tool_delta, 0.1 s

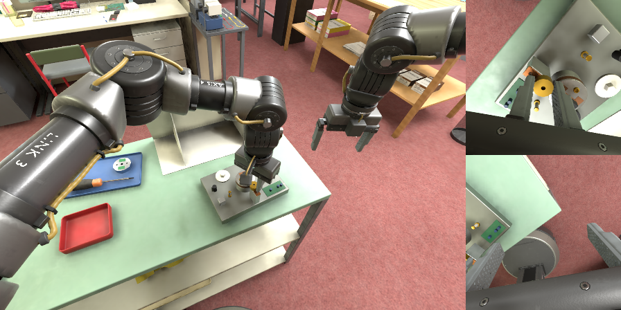R 280 444 418, 0 100 0, 100 0 -4, 110. L 61 547 364, 0 100 0, -81 0 59, 24. Base. Camera 647, 0 76 66, 100 0 0

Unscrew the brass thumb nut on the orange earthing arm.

R500500500 L500500501500500501515 B500500500
